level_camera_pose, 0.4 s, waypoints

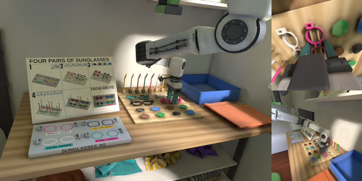R 264 476 1081, 0 100 0, 32 0 -95, 52. Base. Camera 508, 3 37 93, 100 -9 0
R566619520500600500532500405052 B500500500

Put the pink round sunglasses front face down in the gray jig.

R566619520499600500532500405035
